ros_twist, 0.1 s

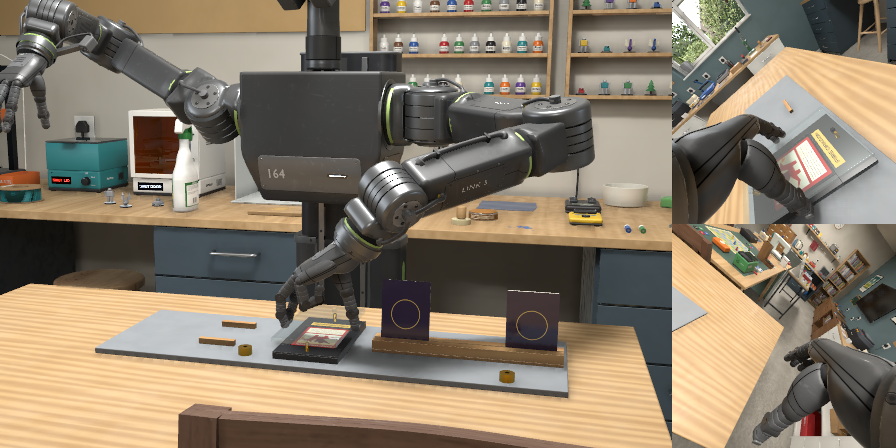R 387 -390 283, 0 0 -100, 100 0 0, 81, tips 13 -10 103, 18 89 104, 3 90 105, -11 90 102, -24 88 86. L 488 159 39, -7 -2 -100, -11 99 -1, 81, tips 12 8 104, 20 -87 105, 6 -87 106, -9 -35 49, -18 -34 45. Base. Camera 1484 536 354, -93 -33 -17, -34 94 0

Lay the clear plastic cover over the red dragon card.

right_twist: {linear: {x: 0.000, y: 0.000, z: 0.000}, angular: {x: 0.00, y: 0.00, z: 0.00}}
right_gripper: {position: 0.081}
right_thumb: {thumb_x: 0.000, thumb_y: 0.000, thumb_z: 0.000}
right_index: {index_x: 0.000, index_y: 0.000, index_z: 0.000}
right_middle: {middle_x: 0.000, middle_y: 0.000, middle_z: 0.000}
right_ring: {ring_x: 0.000, ring_y: 0.000, ring_z: 0.000}
right_little: {little_x: 0.000, little_y: 0.000, little_z: 0.000}
left_twist: {linear: {x: 0.001, y: 0.006, z: -0.009}, angular: {x: 0.00, y: 0.00, z: 0.00}}
left_gripper: {position: 0.067}
left_thumb: {thumb_x: 0.000, thumb_y: 0.000, thumb_z: 0.000}
left_index: {index_x: 0.000, index_y: 0.000, index_z: 0.000}
left_middle: {middle_x: 0.000, middle_y: 0.000, middle_z: 0.000}
left_ring: {ring_x: 0.000, ring_y: 0.000, ring_z: 0.000}
left_little: {little_x: 0.000, little_y: 0.000, little_z: 0.000}
cmd_vel: {linear: {x: 0.000, y: 0.000}, angular: {z: 0.00}}
